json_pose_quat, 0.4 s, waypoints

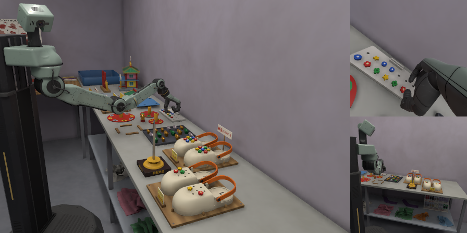R 645 597 48, -1 0 -100, 86 51 -1, 13, tips 22 34 129, 24 79 131, 8 52 89, -13 49 80. Base. Camera 790 -1252 667, -6 94 -33, 100 8 4
{"arm": {"position": [0.645, 0.597, 0.048], "rotation": [0.005, -0.496, -0.868, 0.005], "gripper": 0.013, "thumb": [0.022, 0.034, 0.129], "index": [0.024, 0.079, 0.131], "middle": [0.008, 0.052, 0.089], "ring": [-0.013, 0.049, 0.080]}, "base": [0.000, 0.000, 0.000]}

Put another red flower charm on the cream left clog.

{"arm": {"position": [0.647, 0.598, 0.014], "rotation": [-0.003, -0.505, -0.863, 0.000], "thumb": [0.022, 0.034, 0.128], "index": [0.024, 0.078, 0.131], "ring": [-0.013, 0.049, 0.079]}}
